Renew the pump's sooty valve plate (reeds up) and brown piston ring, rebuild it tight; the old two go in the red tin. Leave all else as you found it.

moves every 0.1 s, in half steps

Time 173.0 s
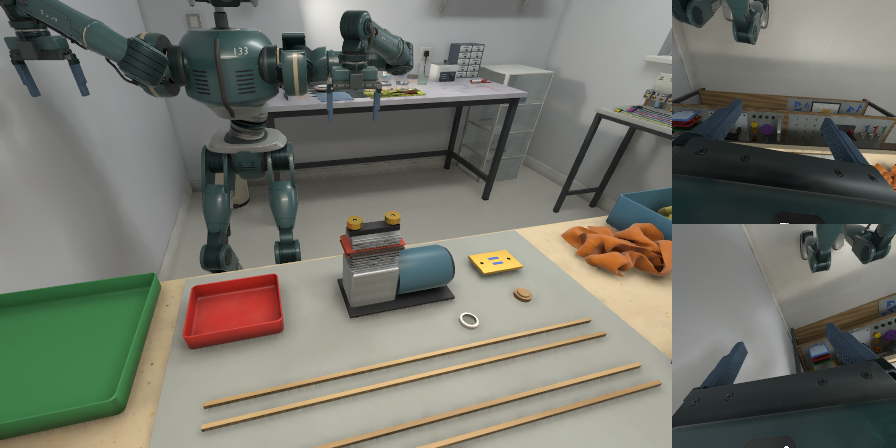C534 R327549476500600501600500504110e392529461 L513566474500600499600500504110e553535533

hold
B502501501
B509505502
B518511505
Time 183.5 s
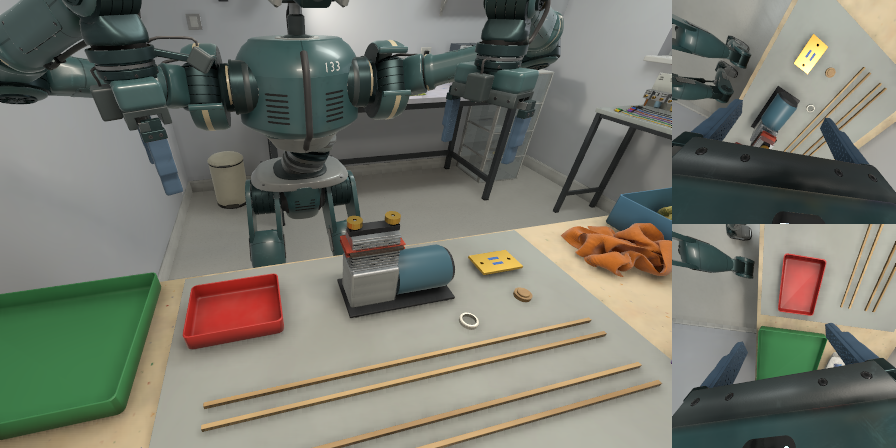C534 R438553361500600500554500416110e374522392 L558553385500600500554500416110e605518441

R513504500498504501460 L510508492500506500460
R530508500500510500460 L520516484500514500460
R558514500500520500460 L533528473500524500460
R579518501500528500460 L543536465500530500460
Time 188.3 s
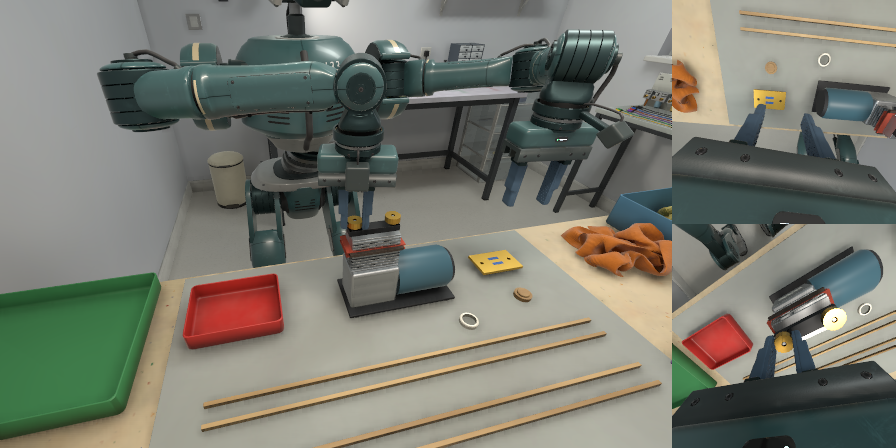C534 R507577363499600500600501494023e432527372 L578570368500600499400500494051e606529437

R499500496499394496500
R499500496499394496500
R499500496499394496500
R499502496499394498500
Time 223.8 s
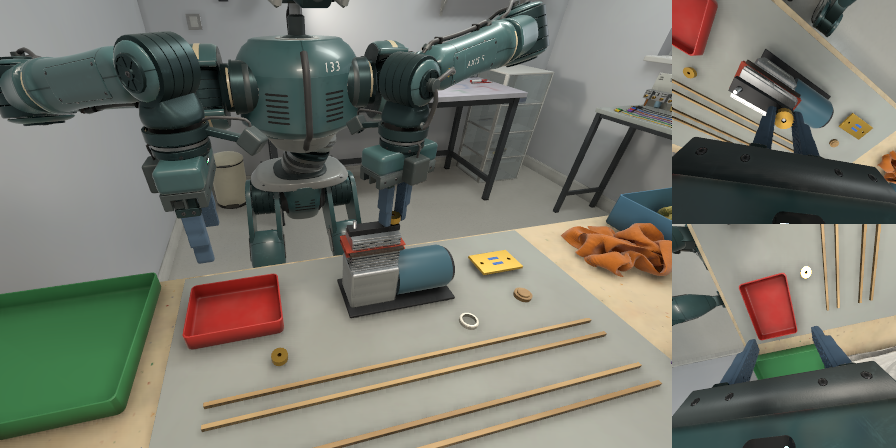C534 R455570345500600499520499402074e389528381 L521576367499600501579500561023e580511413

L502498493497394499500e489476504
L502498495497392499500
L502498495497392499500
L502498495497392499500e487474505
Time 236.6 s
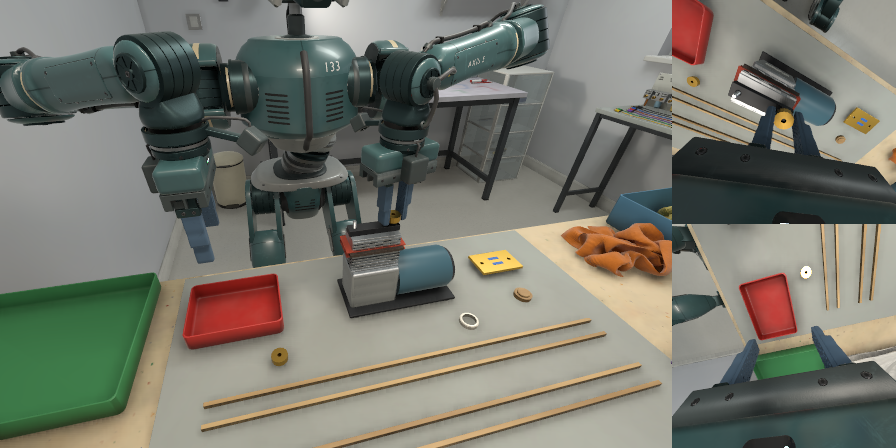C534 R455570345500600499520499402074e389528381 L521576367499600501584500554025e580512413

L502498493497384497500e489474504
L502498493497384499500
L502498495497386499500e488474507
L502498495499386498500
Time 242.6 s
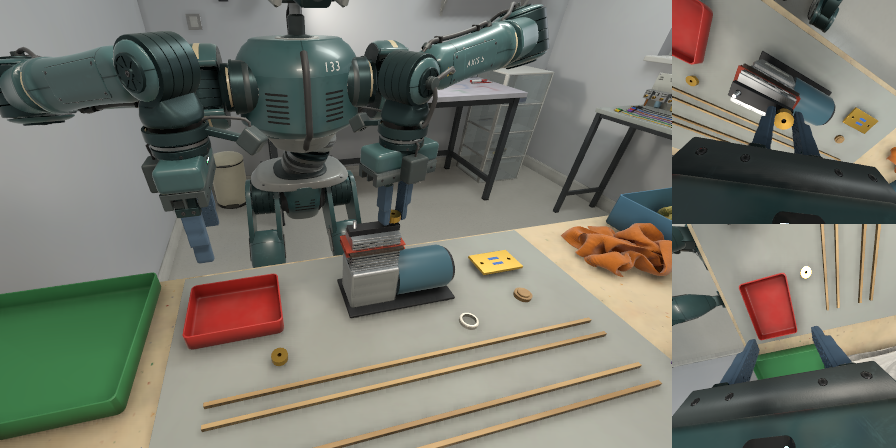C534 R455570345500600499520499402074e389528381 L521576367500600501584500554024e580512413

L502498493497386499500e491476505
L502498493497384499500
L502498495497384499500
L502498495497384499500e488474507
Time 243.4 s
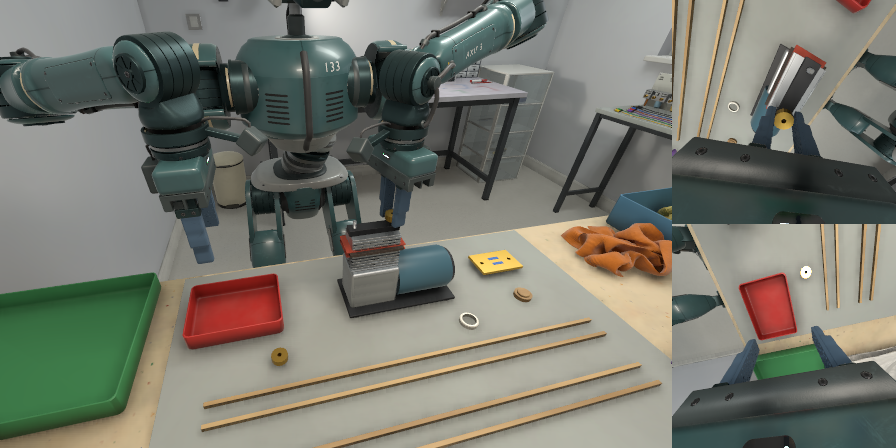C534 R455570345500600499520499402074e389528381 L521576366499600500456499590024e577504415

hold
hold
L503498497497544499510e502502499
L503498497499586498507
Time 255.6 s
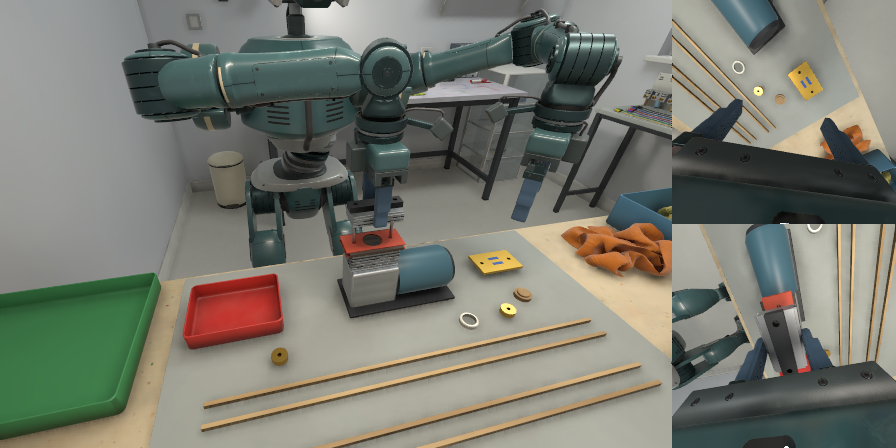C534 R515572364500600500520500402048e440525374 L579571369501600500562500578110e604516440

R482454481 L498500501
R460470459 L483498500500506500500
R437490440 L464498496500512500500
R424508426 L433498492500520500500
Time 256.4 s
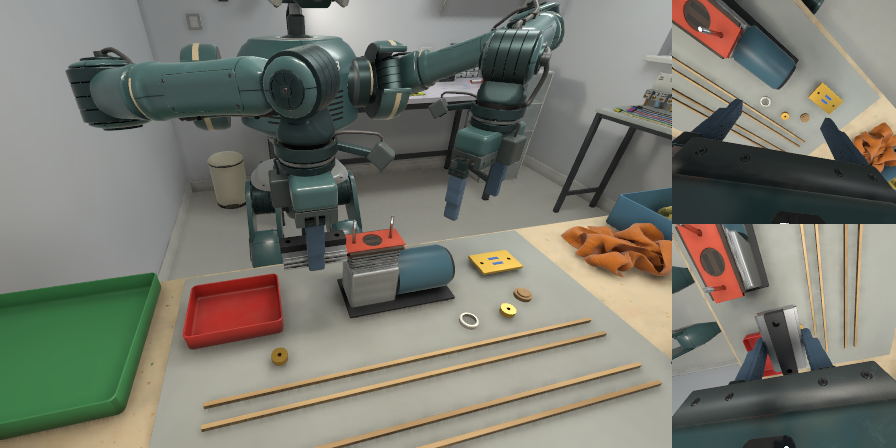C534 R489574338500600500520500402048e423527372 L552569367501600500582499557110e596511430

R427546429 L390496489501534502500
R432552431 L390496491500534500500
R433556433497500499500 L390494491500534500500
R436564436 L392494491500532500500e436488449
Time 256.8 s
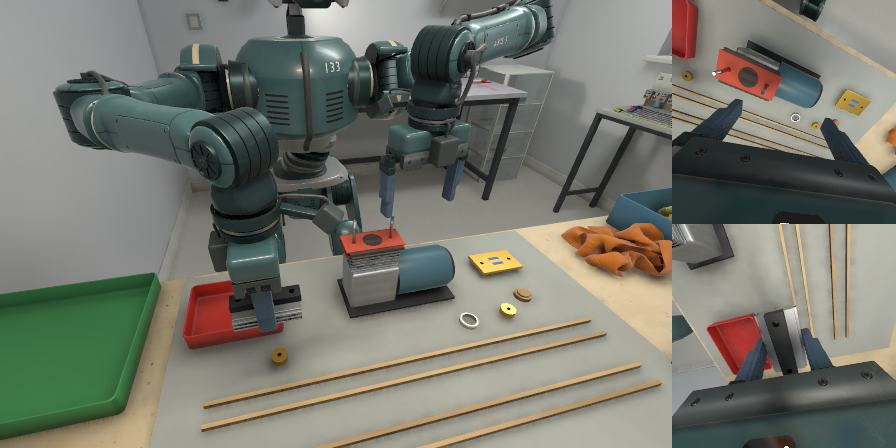C534 R475585324500600500520500402048e416533371 L528569365501600500594499535110e584509418

R439570439 L398496490501530502500e434488454
R447582449 L423496492499524503500
R456590456498502501500 L451498494498516501500
R473588472 L478498497
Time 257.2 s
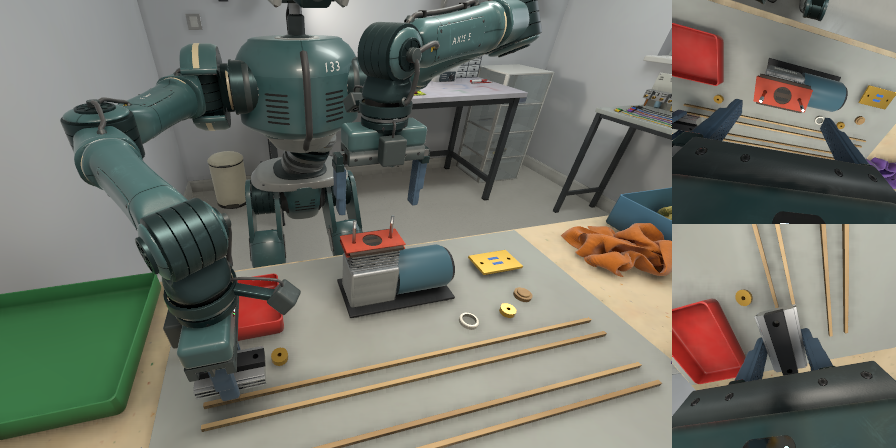C534 R465601314500600500520500402048e415541371 L514568364500600500598500521110e573507411

R486582484 L492500501500502500500
R496564495
R499542498
R500524500
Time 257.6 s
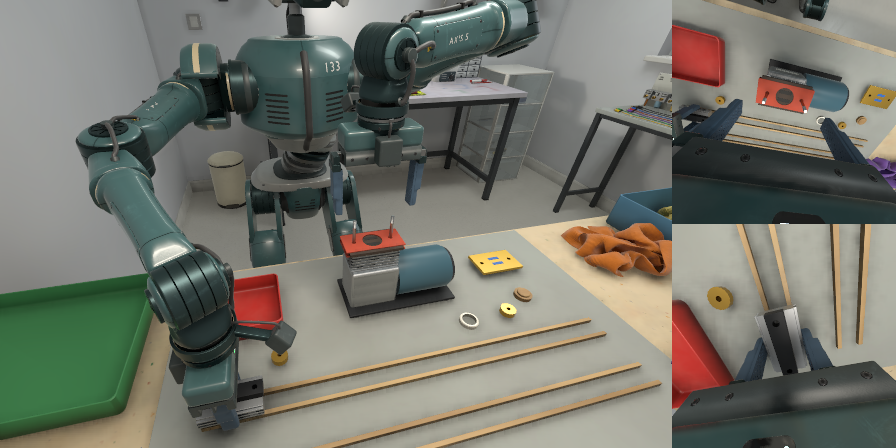C534 R463616312500600499520499402048e417548371 L513568364500600500598500520110e573507411

R500516500
hold
hold
R501506502
hold
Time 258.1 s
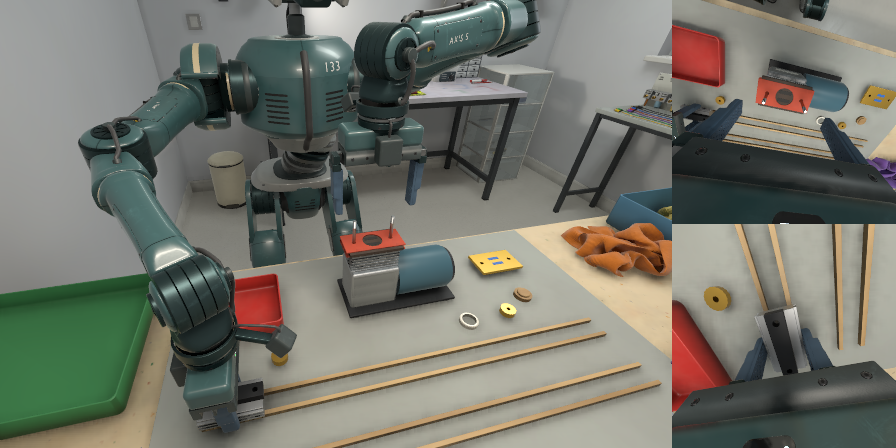C534 R463616312500600499520499402048e417549372 L513568364500600500598500520110e573507411

hold
R500506500500500500512
hold
hold
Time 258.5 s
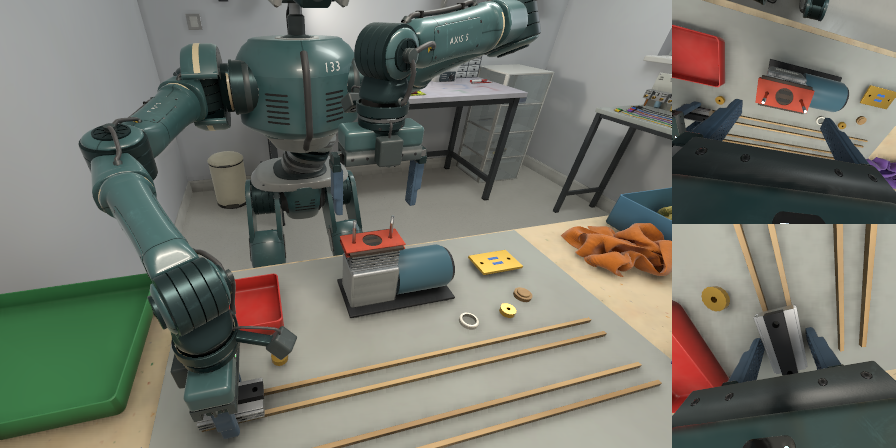C534 R463617312500600499520499402060e417549372 L513568364500600500598500520110e573507411

R501500502
R501498502 L500502500
R500486500 L500516500
R500470500 L501534502
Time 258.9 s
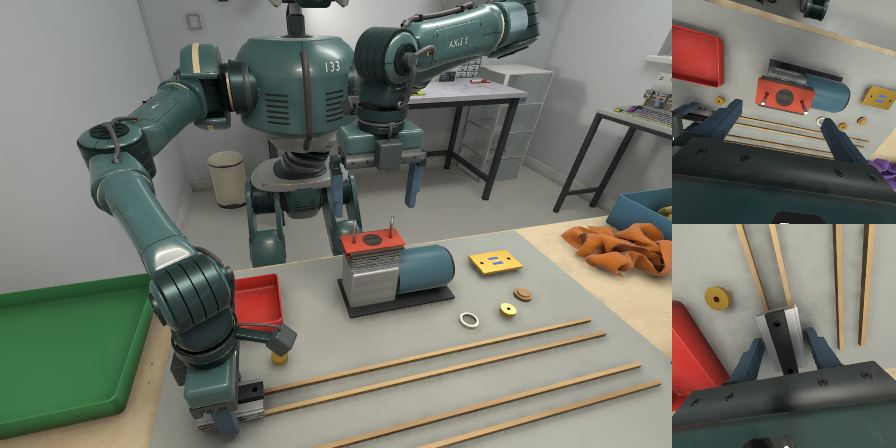C534 R463615312500600499520499402060e417549372 L513570364500600500598500520110e573508410

R500446500 L503554501
R499426504502500499522 L502566499
R497414520 L500562500
R492412537 L500546500e499516492
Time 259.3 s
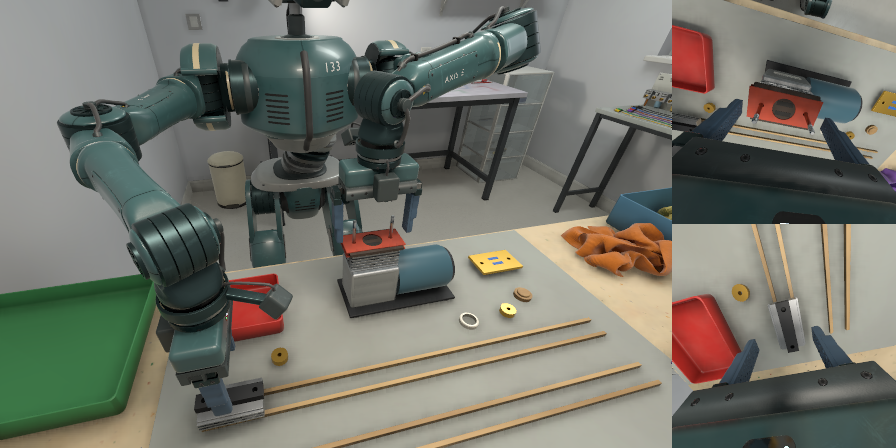C534 R463600315500600500520500402079e413542371 L514583364500600500598500520110e574514408

R486412556 L498530501e499506496
R482418568 L500520500
R481424575e437458521 L500510500
R482428579 L500502500500500500489
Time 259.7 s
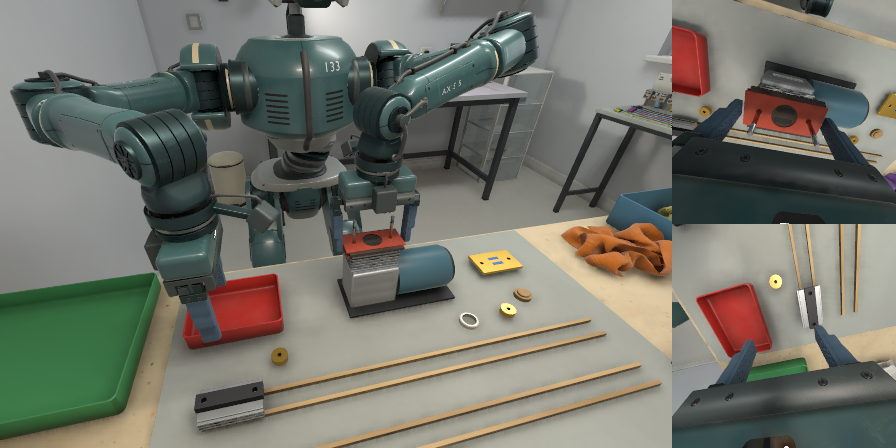C534 R459583329500600499520499402082e400533375 L514586364500600500598500520109e573515407

R481432582
R481438577
R485454559
R490472538 L500500500500500500495
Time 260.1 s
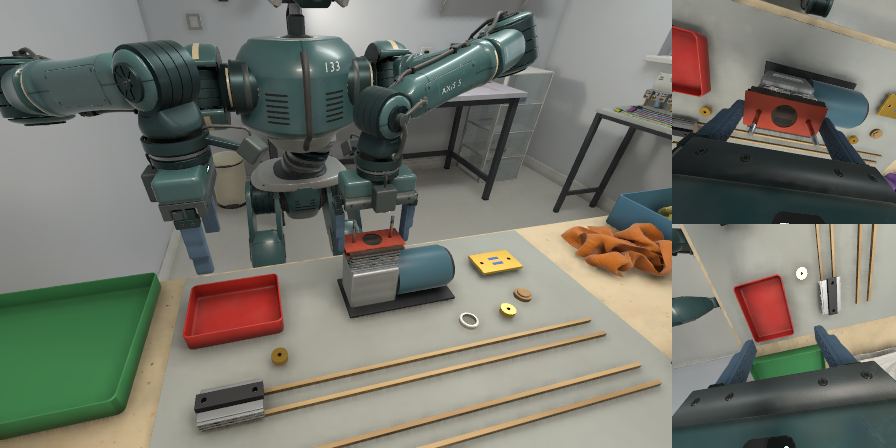C534 R455571343500600499519499402082e390528380 L513586364500600500598500520103e573515407

R496488518
hold
hold
hold
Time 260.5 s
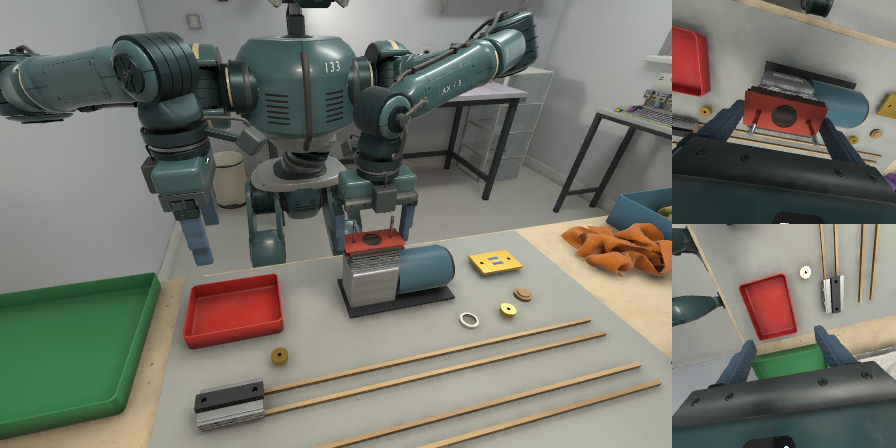C534 R455570345500600499519499402082e389527381 L513586364500600500598500520103e573515407

L500496500
L500488500
L500472500
L500460500
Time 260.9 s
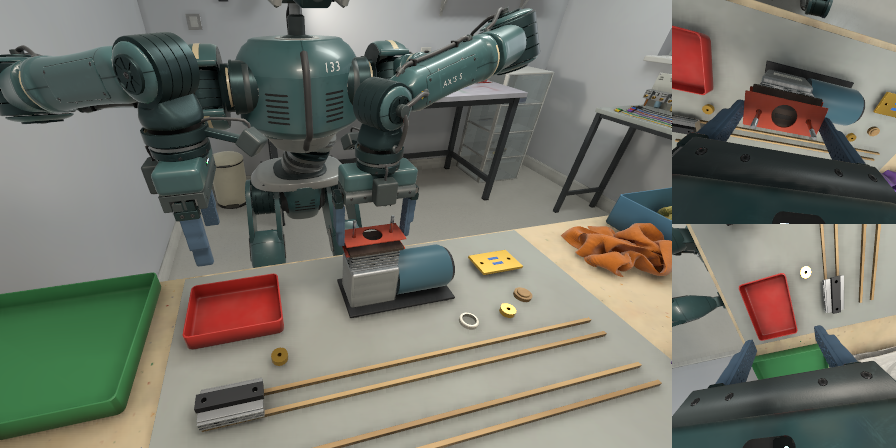C534 R455570345500600500519500402082e389527381 L513582364500600500598500520103e573514408

L500450500
L500444500
L504446501e500474513
R503500501 L514452503e506476515
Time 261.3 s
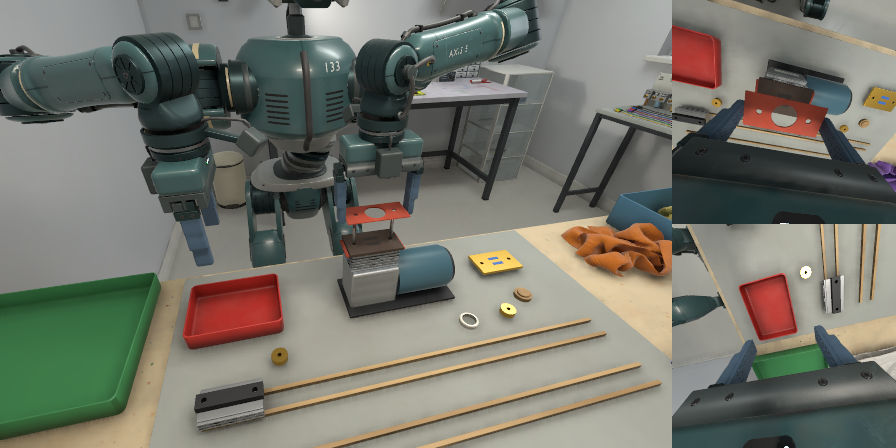C534 R455570345500600500519500402082e389527381 L514571365500600500598500520103e574509410

R515498505 L541464506e529486526
R532498512 L569476513e550496537
R561498520 L592492518e564506547
R584498527 L601504519e568514552
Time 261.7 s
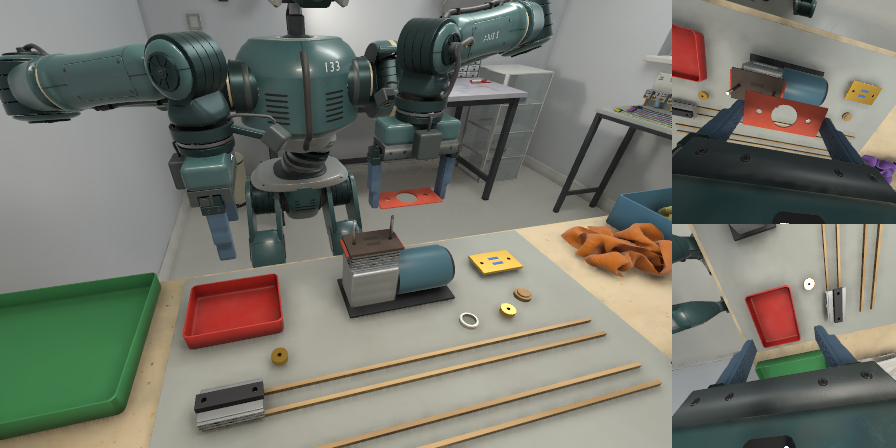C534 R464570348500600500520500402082e393526379 L529567367500600499598500520103e583508417

R598498530 L603514520e566520552
R603496532 L603522520502500499500e560522555
R602498533 L601528519e556526554
R602498533 L600530517e552530554
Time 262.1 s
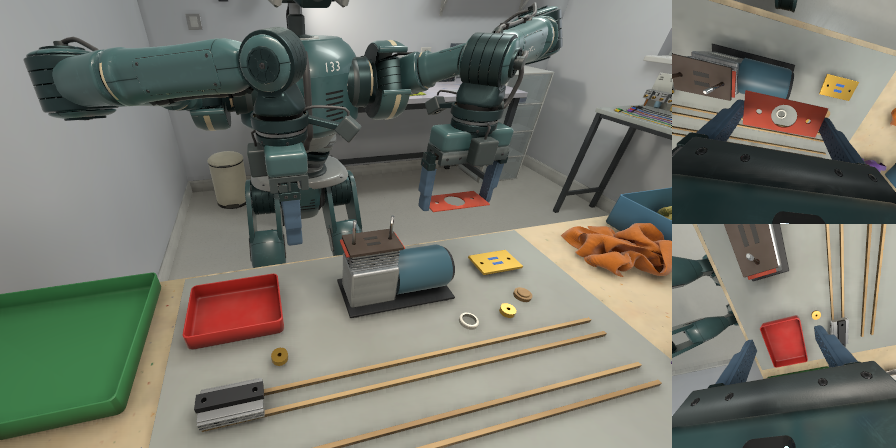C534 R483570354500600499519499402082e410524374 L548571370500600500598500520103e596513429

R603498532500498500500 L598536517e547534553
R604498534 L596542518e541532553
R600498534502500499500 L592548519
R592496530 L589552516
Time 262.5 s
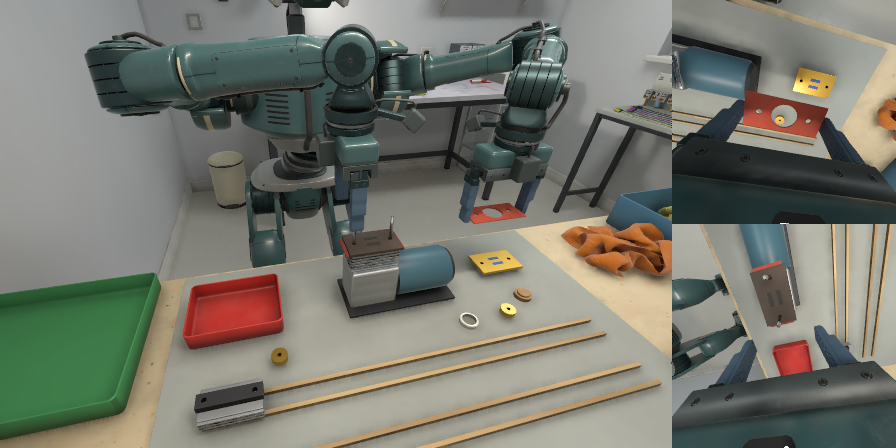C534 R507569362500600500520500402082e430522373 L571581374500600500598500520103e605520440

R570498521500500500500 L585560516
R545498513 L578568514
R521500505 L562578511
L546580509e509526512
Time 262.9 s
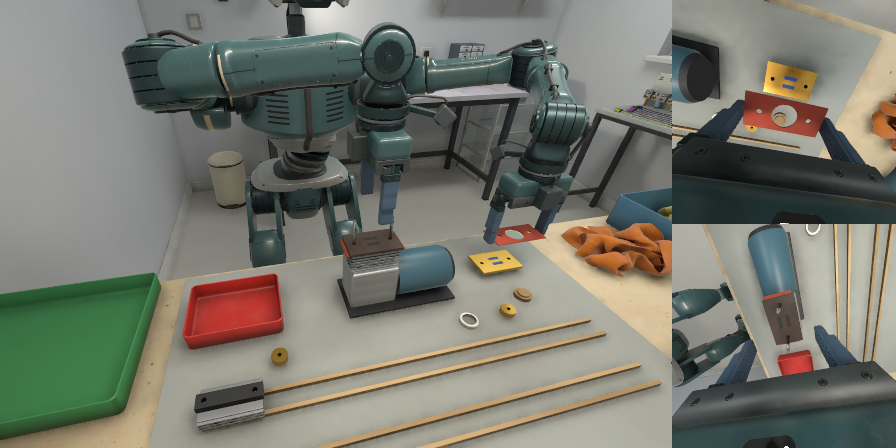C534 R516569365499600500520500402082e441522375 L586596377500600500598500520103e610528447

R500500500 L525564506e503514503
L511542502
L502520499
L500506500
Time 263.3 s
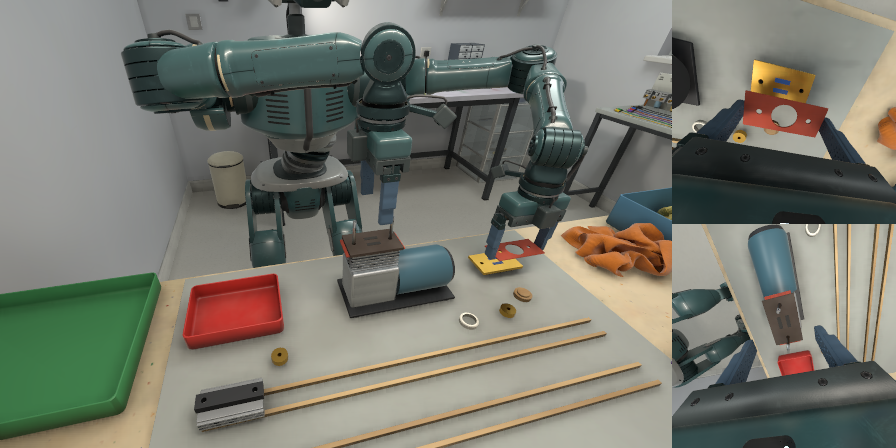C534 R515569365500600500520500402082e440522375 L588604377500600500598500520103e610530447

hold
hold
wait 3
R500516500 L495508508
R498536501500498500500 L489518517
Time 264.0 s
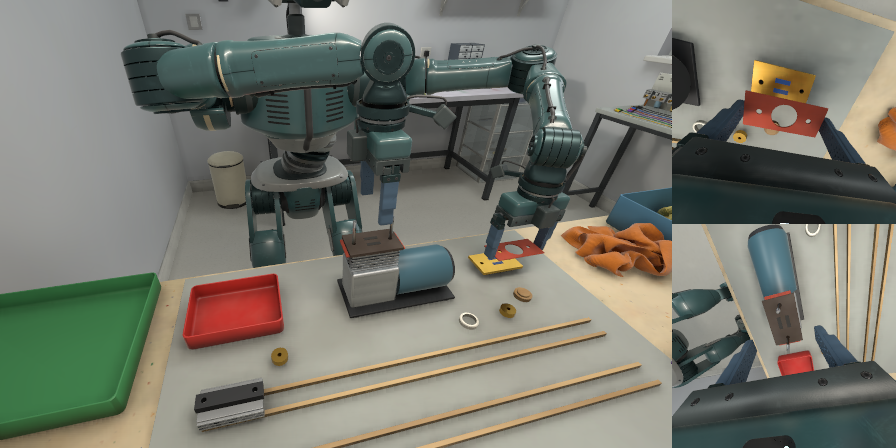C534 R515570365500600500520500402082e440522374 L588604378500600500598500520103e610531448

R498558501 L484534525
R500568500 L482544528
R500562500 L490542519
R500548500 L496534508
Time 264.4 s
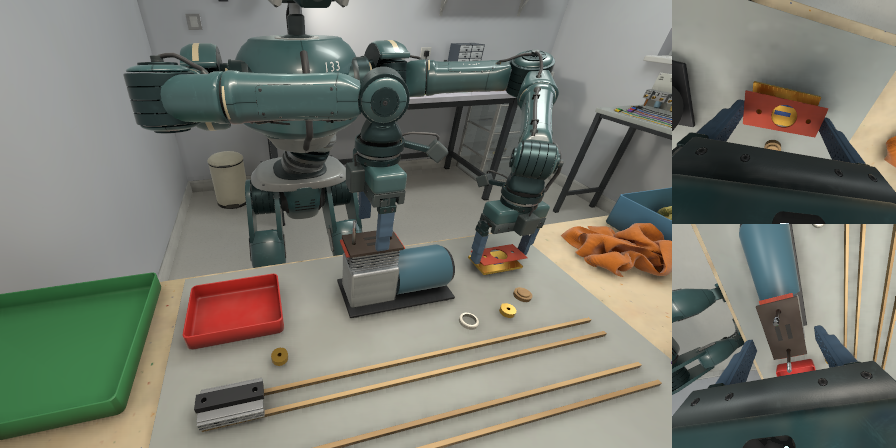C534 R515583365500600500521500402082e440529373 L585612383500600500598500520103e611533450

R499532498 L498522501
R500522500500500500464 L500514500
R500512500 L501506497
L500506500
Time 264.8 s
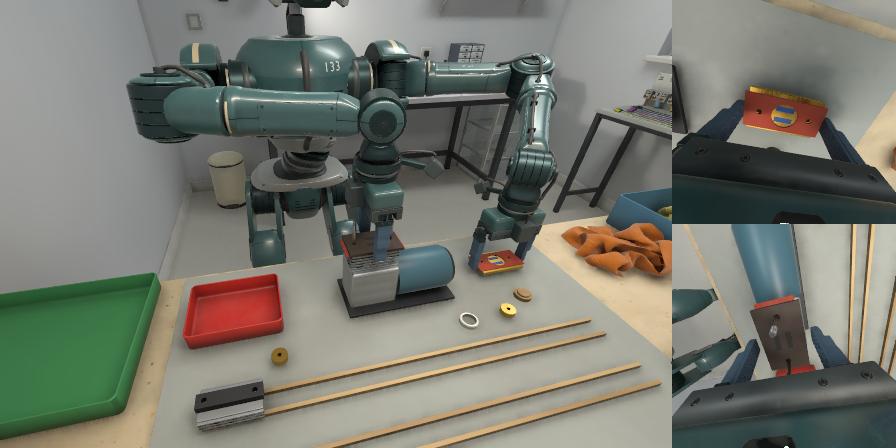C534 R515588365500600500521500402067e439531373 L585616383500600500598500520103e611534449

hold
hold
R500494500 L499502503
R500484500 L499500503
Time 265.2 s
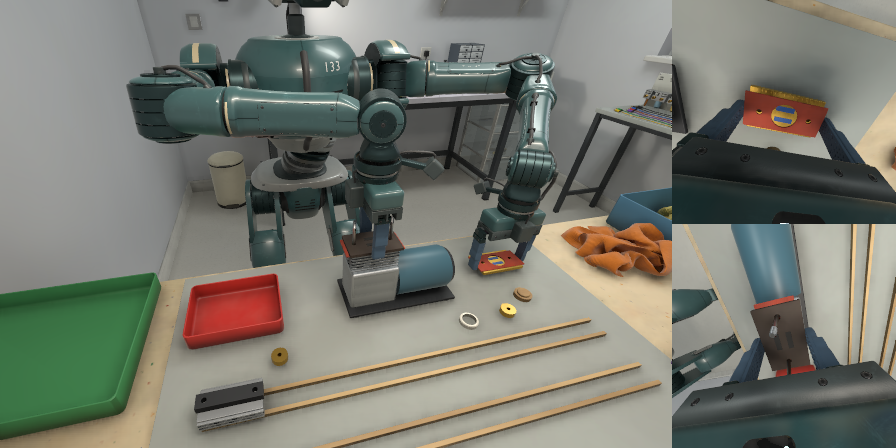C534 R515588365500600500521500402057e439531373 L585616383500600499598500520103e611535449

R500466500 L499502503
R500452500
R500442500
R502438499 L500504500
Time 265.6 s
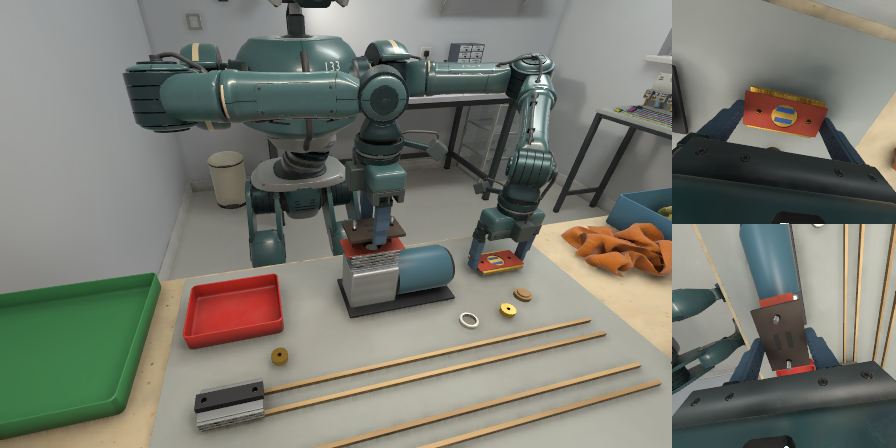C534 R515581365500600500521500402057e440527373 L585616383500600499598500520103e611535449

R498440501
R489446500
R461460493
R431478487
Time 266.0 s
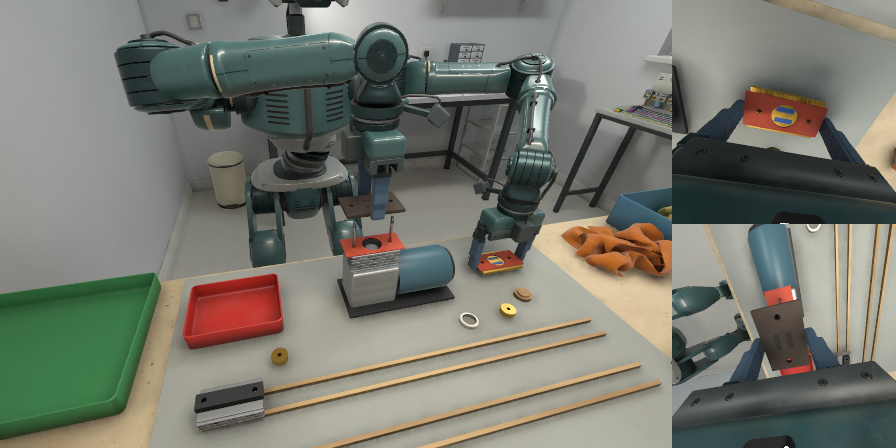C534 R512568364500600500521500402057e437522374 L585616383500600499598500520103e611535449

R408500482
R399518481
R397534480e398516501
R399544481
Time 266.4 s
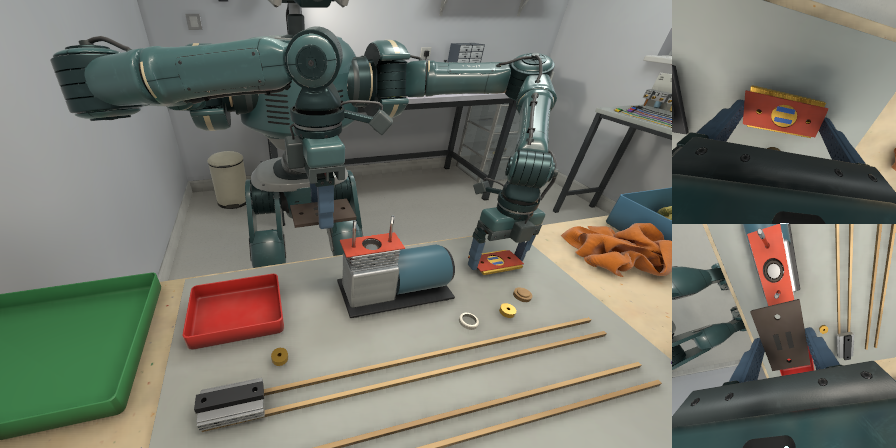C534 R491571360500600500521500402057e417524373 L585616383500600499598500520103e611535449

R405554484500502500500
R411562484
R418572485
R427580486
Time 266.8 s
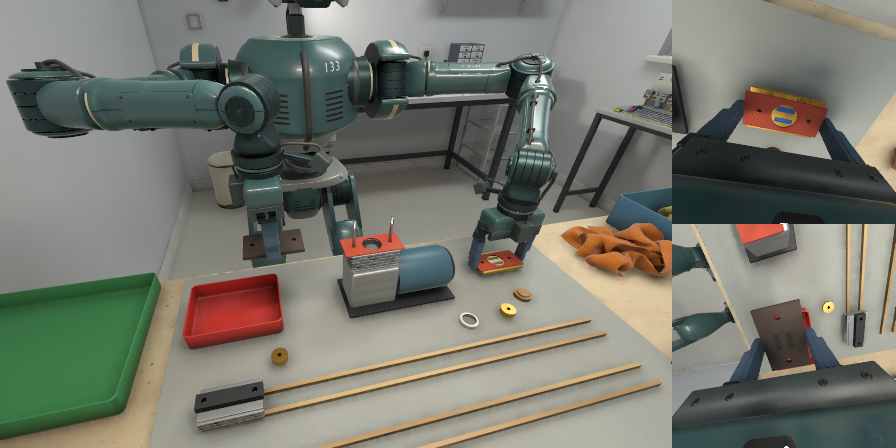C534 R472584357501600500520500402057e398531376 L585616383500600499598500520103e611535449

R442588487
R458588490
R477570496499500503500
R491546499e496514501
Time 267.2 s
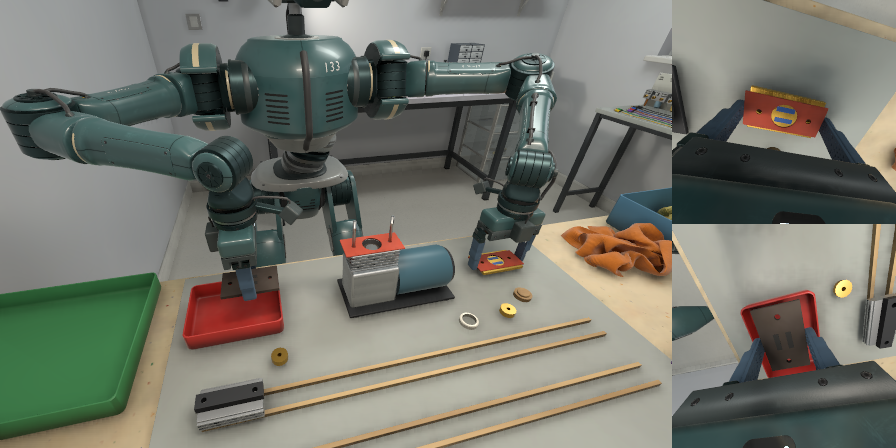C534 R463602355500600500520500402057e391540379 L585616383500600499598500520103e611535449

R499522498e500504500
hold
hold
hold
hold
